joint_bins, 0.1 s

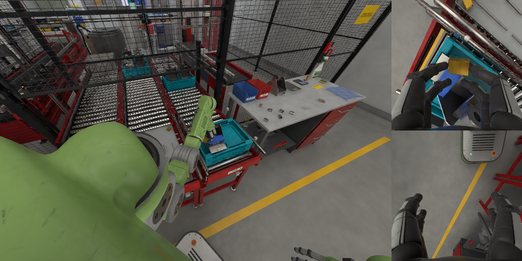R joints 19 -36 59 94 107 162 -2, 355 -292 203, 0 0 -100, 0 100 0, 126, tips 18 -74 147, 18 74 147, -18 74 147, -18 -74 147. L joints 24 14 53 42 127 144 20, 550 385 243, 0 -7 -100, -15 99 -7, 31, tips 18 23 146, 18 -24 146, -18 -18 145, -18 16 145. Torso joints 835. Base. Head 43 46. Camera 92 56 883, 51 48 -72, 68 -73 0

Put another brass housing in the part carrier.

128 129 127 129 126 130 126 255 128 128 128 128 128 128 128 128 128 128 128 128 125 137 124 119 131 123 111 33 128 128 128 128 128 128 128 128 128 128 128 128 128 128 128 128 128 128
